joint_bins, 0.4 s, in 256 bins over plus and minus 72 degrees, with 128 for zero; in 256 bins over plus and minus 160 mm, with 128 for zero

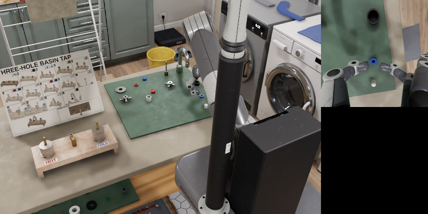R joints 6 52 -28 83 12 60 53, 641 -257 33, 0 0 -100, -37 -93 0, 26, tips 0 -26 158, 30 122 159, 0 23 160, -30 122 159. Torso joints 814. Base. Camera -552 558 1054, 71 -35 -61, -45 -89 -2

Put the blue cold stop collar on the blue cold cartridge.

128 130 129 128 130 126 128 44 128 128 128 128 128 128 128 128 128 128 128 128 128 128 128 128
